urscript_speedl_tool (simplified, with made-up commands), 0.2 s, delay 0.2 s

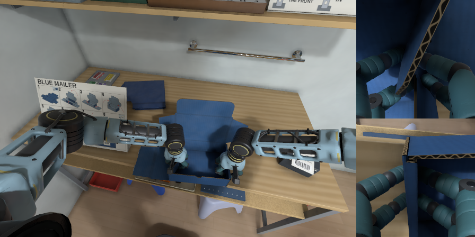R 194 628 266, -2 100 1, -99 -3 12, 4, tips 19 -14 128, 19 6 125, -19 6 125, -19 -13 128. L -7 652 316, 2 100 8, -97 1 24, 0, tips 19 -4 124, 19 -19 126, -19 -4 125, -19 14 129. Base. Camera 1497, 0 75 66, 100 0 0

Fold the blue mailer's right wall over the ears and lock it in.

right: speedl(in_tool([-0.002, -0.004, -0.008, -0.38, -0.02, -0.01]), a=5)
right: rq_move(255)
right: set_thumb([0.000, 0.000, 0.000])
right: set_index([0.000, 0.000, 0.000])
right: set_middle([0.000, 0.000, 0.000])
right: set_ring([0.000, 0.000, 0.000])
left: speedl(in_tool([0.000, 0.000, 0.000, 0.00, 0.00, 0.00]), a=5)
left: rq_move(255)
left: set_thumb([0.000, 0.000, 0.000])
left: set_index([0.000, 0.000, 0.000])
left: set_middle([0.000, 0.000, 0.000])
left: set_ring([0.000, 0.000, 0.000])
set_base([0.000, 0.000, 0.00])
